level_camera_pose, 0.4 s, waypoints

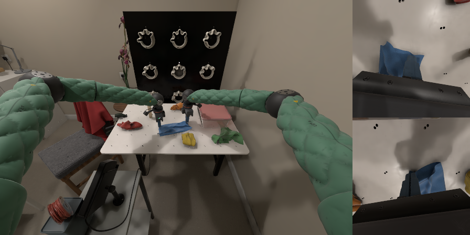R 84 605 773, 0 100 0, 23 0 -97, 1. L -123 605 714, 0 100 0, -24 0 97, 0. Base. Head 2 36. Camera 637, 0 60 80, 100 0 0
R521651443500600500523500403001 L469651429500600500476500597000 B500500500 E500500

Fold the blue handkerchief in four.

R521651444500600500523500403025 L469650429500600500476501597028
